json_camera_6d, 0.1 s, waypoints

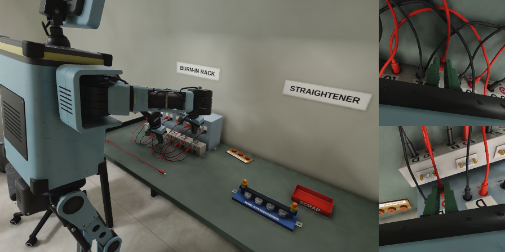R 29 31 1205, 5 74 67, -76 -41 50, 10. L -177 93 1276, 14 78 62, -79 -29 54, 10. Base. Camera 641, 7 -91 -40
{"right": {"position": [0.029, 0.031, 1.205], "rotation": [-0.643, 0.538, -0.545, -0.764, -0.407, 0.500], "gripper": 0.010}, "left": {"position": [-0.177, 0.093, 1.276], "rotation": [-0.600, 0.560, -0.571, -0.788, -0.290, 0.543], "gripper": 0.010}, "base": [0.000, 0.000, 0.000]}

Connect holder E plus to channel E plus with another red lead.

{"right": {"position": [0.033, 0.030, 1.209], "rotation": [-0.644, 0.538, -0.545, -0.764, -0.407, 0.501], "gripper": 0.000}, "left": {"position": [-0.173, 0.092, 1.280], "rotation": [-0.596, 0.564, -0.571, -0.790, -0.289, 0.540], "gripper": 0.000}, "base": [0.000, 0.000, 0.000]}
